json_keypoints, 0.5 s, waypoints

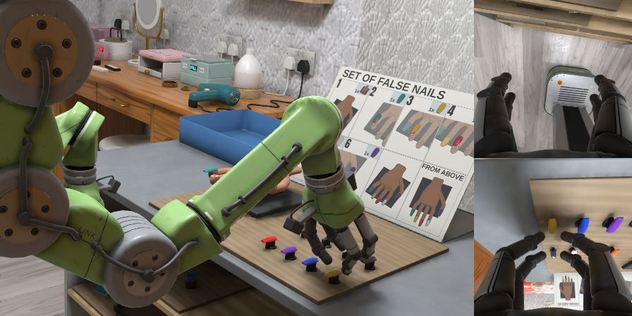R 574 -247 807, 42 0 -91, -1 100 0, 24, tips 18 -20 147, 18 20 146, -18 20 146, -18 -20 146. L 340 207 683, -1 0 -100, 11 -99 0, 126, tips 18 74 147, 18 -74 147, -18 -74 147, -18 74 147. Base. Camera -178 -838 1246, 63 72 -29, 77 -64 7
{"right": {"points": [523.1, -247.1, 915.9, 574.2, -268.6, 807.3, 573.8, -225.0, 807.2], "thumb": [18.5, -19.8, 146.7], "index": [18.4, 19.9, 146.2], "middle": [-18.4, 19.7, 146.1], "ring": [-18.4, -19.8, 146.3]}, "left": {"points": [341.6, 207.1, 803.2, 348.5, 134.2, 683.3, 332.4, 279.4, 683.1], "thumb": [18.4, 73.9, 146.6], "index": [18.4, -74.1, 146.5], "middle": [-18.4, -74.1, 146.5], "ring": [-18.4, 74.0, 146.6]}, "base": [0.0, 0.0, 0.000]}

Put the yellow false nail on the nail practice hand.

{"right": {"points": [522.2, -247.1, 903.4, 573.5, -268.5, 794.8, 573.1, -224.9, 794.8], "thumb": [18.8, -20.5, 146.3], "index": [18.4, 20.2, 146.0], "middle": [-18.4, 19.8, 146.1]}, "left": {"points": [341.5, 207.3, 803.2, 348.4, 134.2, 683.3, 332.3, 279.5, 683.0], "thumb": [18.4, 74.0, 146.6], "ring": [-18.4, 74.1, 146.5]}, "base": [-0.1, 0.1, 0.000]}
